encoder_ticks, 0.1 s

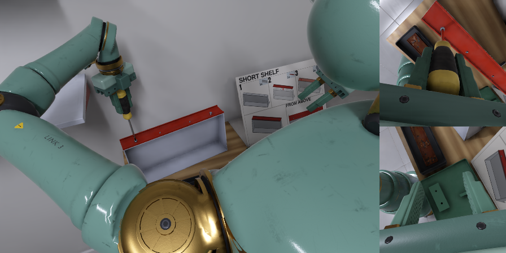R joints 83 80 -79 120 -82 70 -66, 394 -248 1141, 14 65 -75, 98 -20 1, 54. L joints 110 49 -98 86 -119 117 39, 507 311 1184, 0 0 -100, 66 -75 0, 29. Torso joints 421. Base. Camera -80 229 1568, 74 -15 -66, -25 -97 -7
2990,2960,1147,3411,1115,2843,1295,54,3301,2611,932,3032,698,3374,2491,29,421,0,0,2048

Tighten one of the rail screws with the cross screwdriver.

2990,2959,1147,3410,1115,2844,1295,54,3320,2606,898,3030,729,3347,2161,0,421,0,0,2048
